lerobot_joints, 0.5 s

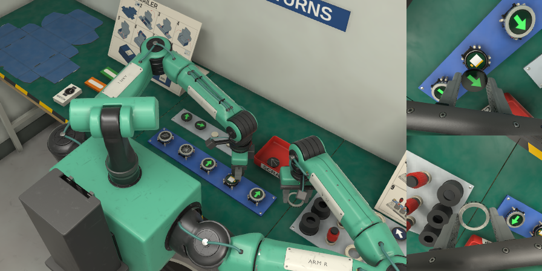R joints 114 70 -103 134 -77 92 -155, 401 -303 133, -1 0 -100, -61 80 0, 49. L joints 100 6 -96 108 98 -83 45, 418 -89 80, 0 1 -100, 83 56 1, 42. Torso joints 510. Base. Camera -328 -562 1226, 52 42 -74, 62 -78 -2
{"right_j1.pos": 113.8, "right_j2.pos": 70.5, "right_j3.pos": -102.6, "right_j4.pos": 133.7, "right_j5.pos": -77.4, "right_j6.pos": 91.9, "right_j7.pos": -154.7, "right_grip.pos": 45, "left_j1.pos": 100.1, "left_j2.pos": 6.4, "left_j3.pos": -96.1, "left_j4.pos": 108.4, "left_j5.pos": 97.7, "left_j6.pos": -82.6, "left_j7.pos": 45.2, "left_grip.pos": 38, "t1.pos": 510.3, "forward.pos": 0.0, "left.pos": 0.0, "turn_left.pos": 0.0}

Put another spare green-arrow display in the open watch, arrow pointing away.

{"right_j1.pos": 113.8, "right_j2.pos": 70.5, "right_j3.pos": -102.6, "right_j4.pos": 133.7, "right_j5.pos": -77.4, "right_j6.pos": 91.9, "right_j7.pos": -154.8, "right_grip.pos": 36, "left_j1.pos": 99.2, "left_j2.pos": 7.0, "left_j3.pos": -97.1, "left_j4.pos": 109.8, "left_j5.pos": 96.2, "left_j6.pos": -81.7, "left_j7.pos": 46.1, "left_grip.pos": 34, "t1.pos": 510.4, "forward.pos": 0.0, "left.pos": 0.0, "turn_left.pos": 0.0}
